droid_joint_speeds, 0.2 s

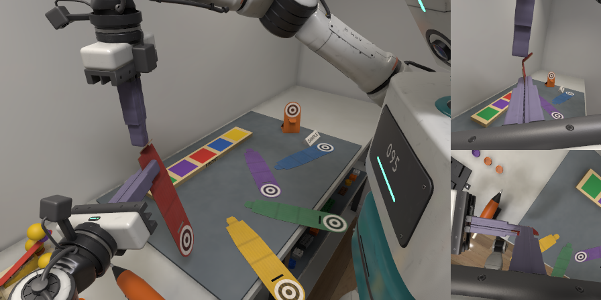R joints 124 1 -110 47 -53 100 43, 537 -41 1161, 0 0 -100, 0 -100 0, 0. L joints 59 34 -58 84 -34 51 -62, 521 -33 1102, -1 -100 1, -96 1 27, 0. Torso joints 363. Base. Camera 289 351 1412, 20 -82 -53, -97 -23 -1

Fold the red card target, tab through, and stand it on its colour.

[0.20, 0.21, -0.08, 0.57, 0.17, -0.17, 0.25, 1.00, 0.00, 0.00, 0.00, 0.01, 0.00, -0.01, 0.00, 1.00, -0.001, 0.000, 0.000, 0.00]
